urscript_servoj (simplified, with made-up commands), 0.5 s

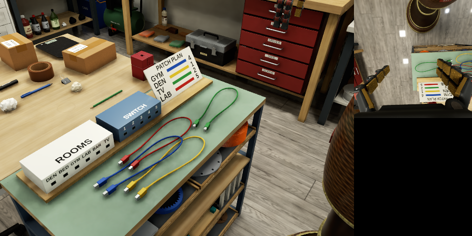R joints 23 2 27 107 0 44 -23, 462 -184 315, 0 0 -100, 0 100 0, 132. Torso joints 295. Base. Camera 132 827 670, 49 -63 -60, -78 -62 0
servoj([0.3989, 0.0301, 0.4785, 1.8722, 0.0011, 0.7601, -0.4000])
rq_move(0)
set_torso([0.295])
set_base([0.000, 0.000, 0.0000])

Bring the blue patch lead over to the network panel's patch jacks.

servoj([0.3928, 0.0329, 0.4786, 1.8697, -0.0018, 0.7599, -0.3916])
set_base([0.044, 0.075, 0.0044])
